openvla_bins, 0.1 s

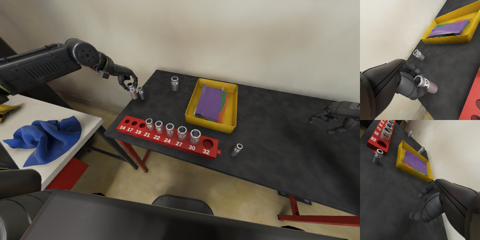R 466 19 396, 11 54 83, -61 -63 49, 25, tips 12 13 105, 13 66 105, 5 37 62, -8 34 56, -18 33 50. L -223 -148 544, 0 61 79, -68 58 -45, 19, tips 13 -25 104, 20 -57 105, 5 -58 105, -8 -35 47, -18 -35 43. Base. Head 8 52. Camera 502, 0 -61 -79

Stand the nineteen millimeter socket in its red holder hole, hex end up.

128 128 128 128 128 128 79 128 128 128 128 128 128 128 128 128 128 128 128 128 128 128 131 136 123 128 128 128 16 128 128 128 128 128 128 128 128 128 128 128 128 128 128 128 128 128 128 128 128
